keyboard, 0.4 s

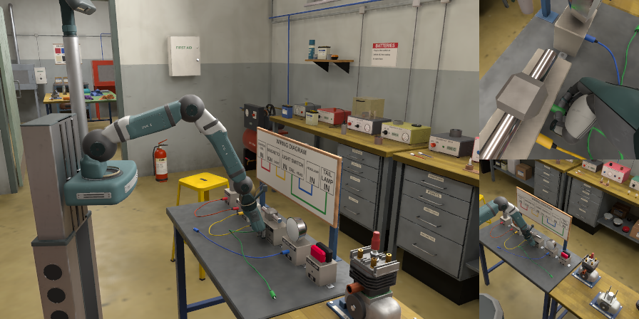R 81 714 1464, 10 77 63, 30 59 -75, 1, tips 16 36 105, 18 57 108, 6 46 62. Base. Camera 1521, 0 27 96, 100 0 0

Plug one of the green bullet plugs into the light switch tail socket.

> a10 r13 s8 e1 z10 thumb -3 -19 5 index -3 19 5 middle 0 -1 3
